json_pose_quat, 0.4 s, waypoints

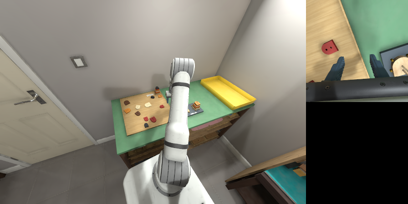R 558 -334 886, 0 -1 -100, -34 -94 1, 55. Base. Head -25 45. Camera -2 115 1578, 64 -30 -71, -42 -91 0
{"arm": {"position": [0.558, -0.334, 0.886], "rotation": [0.003, 0.985, -0.171, 0.000], "gripper": 0.055}, "base": [0.000, 0.000, 0.000], "head": [-0.434, 0.785]}

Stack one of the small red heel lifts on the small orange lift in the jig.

{"arm": {"position": [0.598, -0.257, 0.851], "rotation": [0.002, 1.000, -0.003, -0.001]}, "head": [-0.435, 0.785]}
